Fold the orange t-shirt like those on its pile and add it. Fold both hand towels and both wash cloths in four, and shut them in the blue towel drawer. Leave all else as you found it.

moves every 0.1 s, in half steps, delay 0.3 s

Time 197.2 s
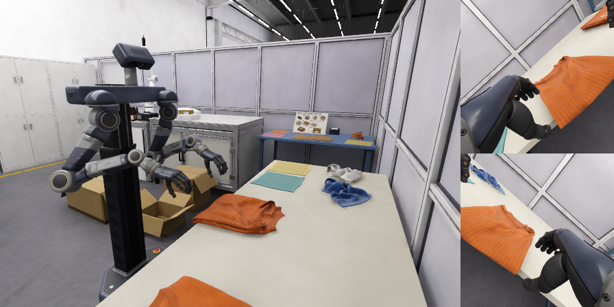C515 R449604488541591489588458477067t515506624i521588625m504588625r488589622l473588609e332591483 L482604548531591472432542560067t515494624i521412625m504412626r487411621l472409609e385601605

R515478504498498492500
R521472506497498490500e521508497
R526466507499498489500e526510494
R529458506500498487500e529512499
R531452509499496485500e533514504
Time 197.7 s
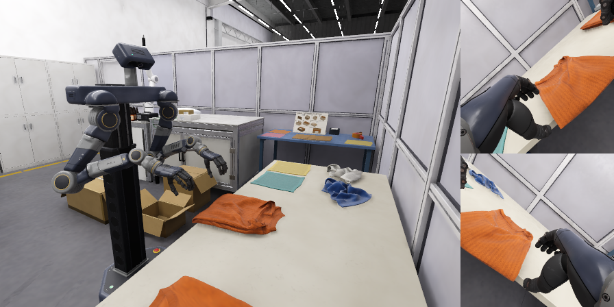C515 R453600489546588489586453478067t515506624i521588625m504588625r488589622l473588609e335593483 L482604548531591472432542560067t515494624i521412625m504412626r487411621l472409609e385601605

R532448511500496482500e534516506
R534446515502496481500e538516510
R534442515502498481500e540516514
R532440515503498479500e542516517
R530440516506498479500e541518524
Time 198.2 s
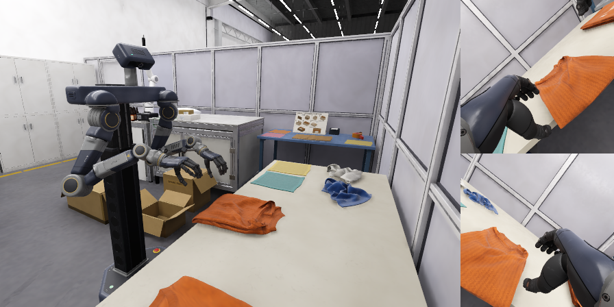C515 R463587491558581491579442480067t515506624i521588625m504588625r488589622l473588609e345597484 L482604548531591472432542560067t515494624i521412625m504412626r487411621l472409609e385601605

R527444518506498481500e542518531
R522448518508498480500e537516535
R520454517511500481500e532516542
R515460517513500485500e530514548
R512470514514500487500e523512551
